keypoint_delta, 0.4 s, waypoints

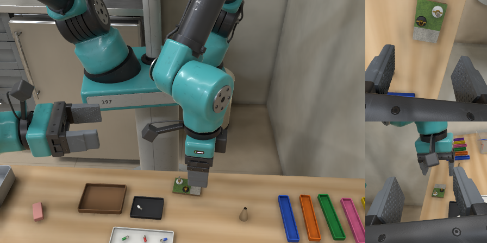R -161 407 473, 99 1 13, 13 -1 -99, 64. L 40 521 481, 0 100 0, 15 0 99, 74. Camera 596, 1 64 77, 100 -1 0

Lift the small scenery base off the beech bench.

R500500500500500500500500500 L506559497497500483502500518
